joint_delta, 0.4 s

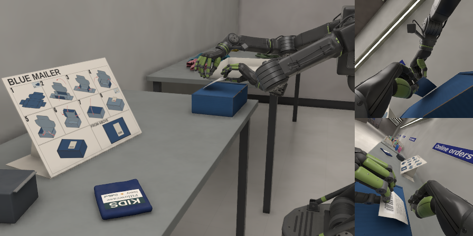R joints 65 20 -60 68 93 -44 -37, 621 30 138, 18 39 -90, 39 82 43, 0, tips 14 43 122, 23 51 126, 3 50 125, -13 51 122, -27 83 109. L joints 63 24 -107 106 -48 -94 103, 533 32 135, 93 1 -37, -37 7 -93, 0, tips 17 -44 123, 22 -56 122, 4 -54 119, -12 -71 122, -27 -73 109. Torso joints 375. Base. Camera 140 1640 466, 34 -89 -30, -93 -36 -1

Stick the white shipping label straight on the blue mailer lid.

R485519490542472521540500t501500500i500499500m500499500r500500500l500500500 L490509488510479507510500t500495498i500503499m500502499r500499500l500500500 B500500500
